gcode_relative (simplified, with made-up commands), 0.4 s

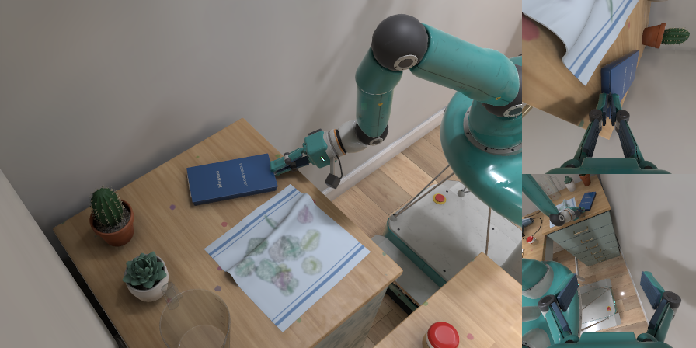R 424 -13 269, 5 76 -64, 96 -22 -19, 96. L 322 593 24, 47 75 -46, 24 39 89, 5. Camera -254 1082 1012, 47 -36 -80, -62 -78 -1

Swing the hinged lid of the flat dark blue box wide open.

T1 G91 G1 X-0.3 Y0.0 Z0.1
T2 G91 G1 X-12.9 Y18.5 Z0.3 A-0.2 B-0.2 C-16.5 S0.0
